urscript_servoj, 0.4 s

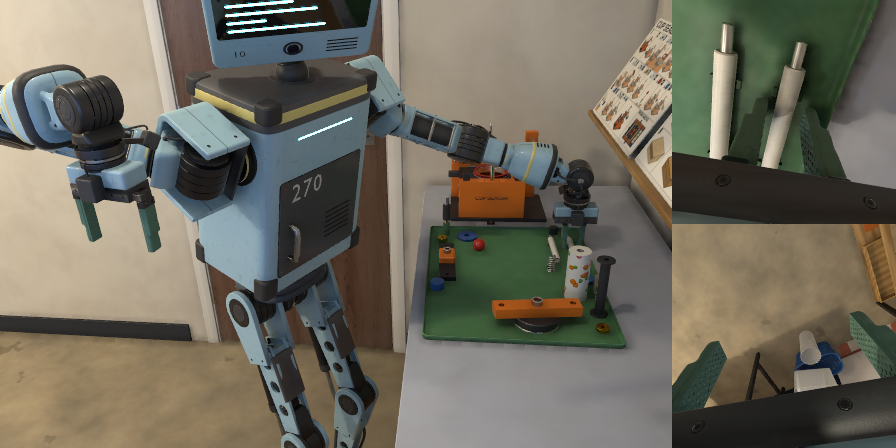R joints 71 138 -40 128 -54 98 -102, 126 -498 1234, 0 1 -100, 97 26 1, 110. L joints 49 53 -33 39 -117 76 95, 421 660 800, 0 0 -100, 87 50 0, 30. Torso joints 506. Base. Camera 933 -906 1627, -60 67 -43, 76 64 -7
servoj([1.2458, 2.4019, -0.6903, 2.2410, -0.9485, 1.7078, -1.7791]) # right
rq_move(0) # right
servoj([0.8558, 0.9265, -0.5722, 0.6811, -2.0464, 1.3185, 1.6513]) # left
rq_move(186) # left
set_torso([0.506])
set_base([0.000, 0.000, 0.0000])

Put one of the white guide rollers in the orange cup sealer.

servoj([0.8501, 0.9297, -0.5712, 0.6895, -2.0448, 1.3187, 1.6552]) # left
rq_move(236) # left
